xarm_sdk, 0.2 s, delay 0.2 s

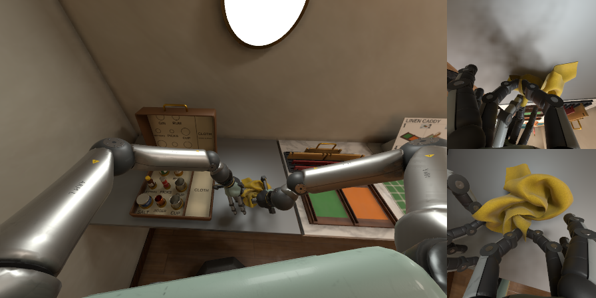R 411 -223 57, 40 8 -91, 13 -99 -3, 0, tips 0 -7 146, 23 77 145, 0 10 147, -23 78 146. L 439 -144 56, -8 -44 -90, 94 -33 8, 0, tips 0 5 144, 23 -80 144, 0 -8 148, -23 -77 145. Base. Head -8 48. Camera 133 -13 766, 66 -9 -75, -14 -99 0
right.set_servo_cartesian([411.1, -223.3, 56.9, -178.1, -23.9, 6.8])
right.set_gripper_position(0)
right.move_thumb(0.0, -7.0, 146.1)
right.move_index(23.0, 77.4, 144.9)
right.move_middle(0.0, 9.7, 147.5)
right.move_ring(-23.0, 77.5, 145.5)
left.set_servo_cartesian([438.6, -144.3, 55.9, 175.1, 26.0, 68.8])
left.set_gripper_position(0)
left.move_thumb(0.0, 4.7, 143.9)
left.move_index(23.0, -80.3, 144.2)
left.move_middle(0.0, -8.5, 147.8)
left.move_ring(-23.0, -76.7, 145.3)
base.move(0.0, 0.0, 0.0)
head.move(-7.8, 48.0)

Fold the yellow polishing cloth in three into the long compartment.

right.set_servo_cartesian([409.4, -222.8, 72.9, -178.2, -22.7, 4.2])
right.set_gripper_position(3)
right.move_thumb(0.0, 25.1, 124.6)
right.move_index(23.0, 76.6, 144.7)
right.move_middle(0.0, -35.3, 114.5)
right.move_ring(-23.0, 77.4, 145.6)
left.set_servo_cartesian([448.4, -139.0, 72.1, 175.2, 26.0, 69.3])
left.move_thumb(0.0, -8.7, 136.7)
left.move_index(23.0, -77.7, 144.8)
left.move_middle(0.0, 17.8, 133.4)
left.move_ring(-23.0, -76.7, 145.4)
base.move(0.1, -0.1, 0.0)
